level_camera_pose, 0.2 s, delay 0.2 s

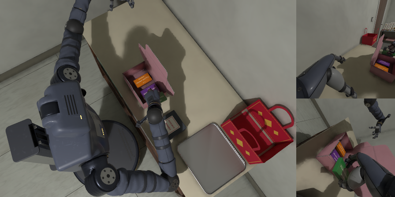R 46 1156 385, 41 87 28, -52 -2 85, 45, tips 16 16 124, 24 78 125, 6 75 125, -11 43 56, -22 42 51. L -142 1024 871, 17 81 -57, -98 18 -4, 96, tips 15 12 123, 23 -106 124, 6 -106 125, -10 -40 66, -21 -39 59. Base. Camera 2054, 0 95 32, 100 0 0
R512789346541587528448498585045t500500500i500500500m500500500r500500500l500500500 L465756468517581443402518496096t500500500i500500500m500500500r500500500l500500500 B500500500

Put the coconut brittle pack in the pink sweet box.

R496790371541587529447497585030t501519496i499488498m500491498l501499501
